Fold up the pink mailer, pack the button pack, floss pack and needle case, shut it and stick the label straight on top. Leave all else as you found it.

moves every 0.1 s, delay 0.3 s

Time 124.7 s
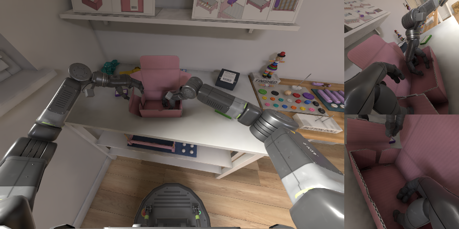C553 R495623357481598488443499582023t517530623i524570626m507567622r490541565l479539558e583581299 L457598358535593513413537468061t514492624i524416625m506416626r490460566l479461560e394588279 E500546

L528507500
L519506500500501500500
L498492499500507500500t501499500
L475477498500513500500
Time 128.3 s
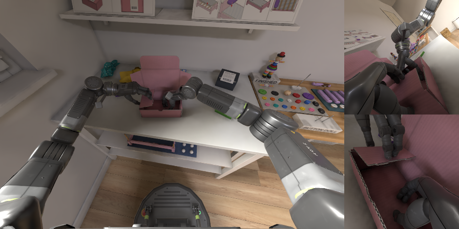C553 R495623357481598488443499582023t517530623i524570626m507567623r490541565l479539558e583581299 L465607356555582513417556494061t515493625i524417626m506418625r490460566l479461560e402596279 E500546

L502505500499500516500i500513500m500500499
L501505500498500517500i500502500m500501500
L502505500498500517500t500490500i499499499m500502499r500500499l500500499
L501503500499500514500t500492500i499499499r500500498l500500498
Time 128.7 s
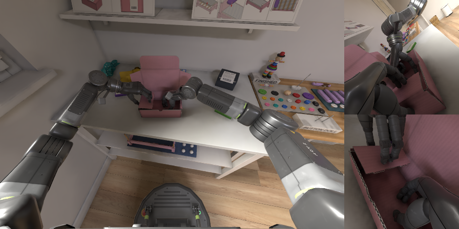C553 R495623357481597488443499582023t517530623i524570626m507567623r490541565l479539558e583581299 L466609356537592512408538494048t515495625i524432626m506432626r490460566l479461560e401592282 E500546

L500502500500500508500t500492500i499503499m500505499
L499501500t500494499i500507499m500506499r500500498
L499501500500500501500t500494499i500507499m500506499l500499499
L499501500500500501500t500493499m500505499
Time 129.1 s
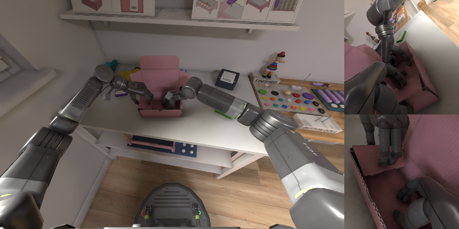C553 R495623357481597488443499582023t517530623i524570626m507567623r490541565l479539558e583581299 L465611356516598510402517493042t515489625i523433625m506432625r490460565l479461558e402587286 E500546

L499500500500500502500t501492500i500505500m500504500
L498501500499501502500m500505500
L498502500497502502500t500492500i499506499m500506499
L498503500496503502500t500494499m499507498
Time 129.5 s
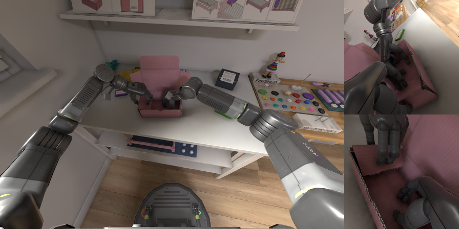C553 R495623357481597488443499582023t517530623i524570626m507567622r490541565l479539558e583581299 L464612356514598510401515493034t515486624i524438625m506437624r490460563l478460557e401587286 E500546

L498504500496504502500
L498505500496504502500
L497506501495504502500
L497505501496503502500
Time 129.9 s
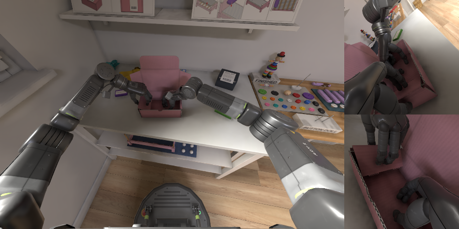C553 R495623357481597488443499582023t517530623i524570626m507567623r490541565l479539558e583581299 L464612356513599506401513496030t515483624i524439626m506437626r490460563l478460557e402586288 E500546

Lt500499500
Lt500499500i500503499m500503499
L497500500
hold
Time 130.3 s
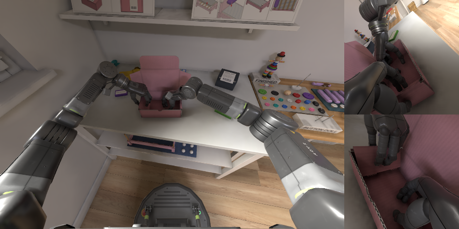C553 R495623357481597488443499582023t517530623i524570626m507567623r490541565l479539558e583581299 L463614356511599500401511500024t515479624i523440625m506440625r490460563l478460557e405584291 E500546

L497500500t500499500
hold
L497500500
hold
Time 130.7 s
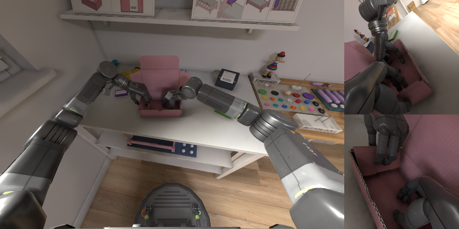C553 R495623357481597488443499582023t517530623i524570626m507567623r490541565l479539558e583581299 L463614356511599500401511500024t516479624i524440625m506440625r490460563l478460557e405584291 E500546

hold
R500499500500500500500 L500499500
hold
Lt500496500i499507499m500507499
